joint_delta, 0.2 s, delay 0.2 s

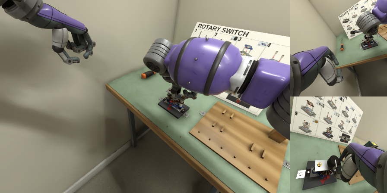R joints 122 -5 -94 72 60 -112 126, 563 50 65, 4 -4 -100, 58 -81 5, 8, tips 18 31 106, 18 64 108, 6 44 72, -10 40 65. L joints 95 92 -29 128 92 -85 33, 401 335 235, 0 0 -100, -100 7 0, 7, tips 18 -31 107, 18 -63 108, 6 -43 74, -10 -40 66. Torso joints 366. Base. Head 25 42. Camera 181 35 394, 67 31 -67, 42 -91 0

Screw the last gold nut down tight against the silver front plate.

R536570462630491606393499t500500499i500499500m500500502r500500501 L499501499500500502500499t500500500i500499500m500500500r500500500 B500500500
